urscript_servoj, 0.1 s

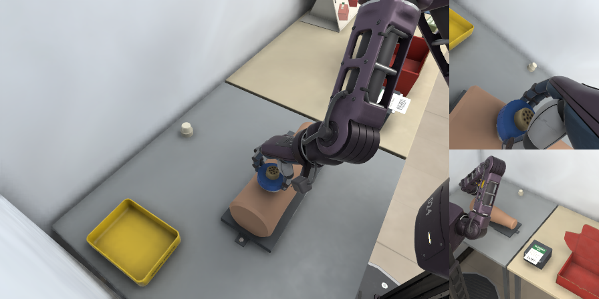R joints 139 5 -126 130 86 -66 138, 393 -1 911, 0 0 -100, 93 -38 0, 51, tips 14 6 105, 20 70 105, 5 70 105, -8 33 52, -17 33 47. Torso joints 538. Camera 338 332 1368, 28 -59 -76, -90 -43 0
servoj([2.4175, 0.0887, -2.1928, 2.2618, 1.5025, -1.1562, 2.4048])
rq_move(94)
set_thumb([0.014, 0.006, 0.105])
set_index([0.020, 0.070, 0.105])
set_middle([0.005, 0.070, 0.105])
set_ring([-0.008, 0.033, 0.052])
set_little([-0.017, 0.033, 0.047])
set_torso([0.538])

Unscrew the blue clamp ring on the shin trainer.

servoj([2.3697, 0.3033, -2.1926, 2.3794, 1.1939, -1.0064, 2.0297])
rq_move(139)
set_thumb([0.013, 0.025, 0.103])
set_index([0.019, 0.060, 0.104])
set_middle([0.005, 0.061, 0.103])
set_ring([-0.008, 0.033, 0.051])
set_little([-0.017, 0.033, 0.045])
set_torso([0.537])
